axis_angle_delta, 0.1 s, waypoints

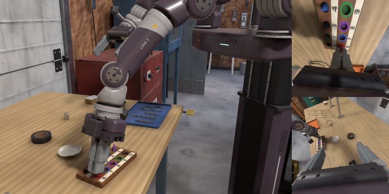R 528 -82 263, 69 46 -56, 55 -83 0, 94. L 641 263 42, 29 21 -93, -58 81 0, 8. Camera 714 791 390, -34 -89 -31, -94 35 0

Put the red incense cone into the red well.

right position: 0.0 0.1 0.0
left position: 0.0 0.0 -0.2; rotation: -0.38 0.89 -0.25 0.4; gripper: 0.5
